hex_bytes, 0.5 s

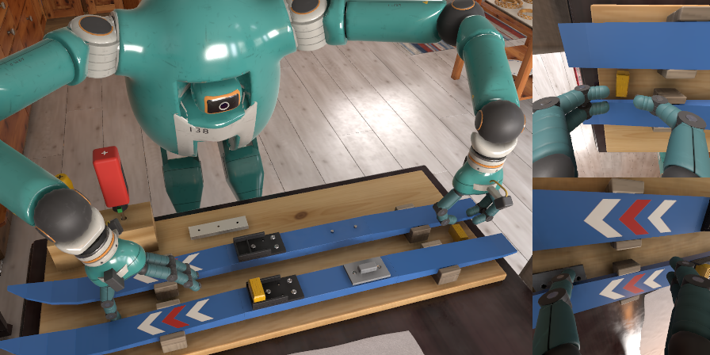R -193 671 475, 35 93 10, 90 -36 25, 126, tips 0 -75 145, 12 74 146, -12 74 147. L 380 677 655, 0 100 1, -98 0 -22, 29, tips 0 24 130, 12 -22 131, -12 -23 131. Base. Camera 740, 0 65 76, 100 1 0

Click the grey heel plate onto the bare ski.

80B81A858800800800000800800800800800800800800800800800800800800800C3E800800800800800800800800800800800800
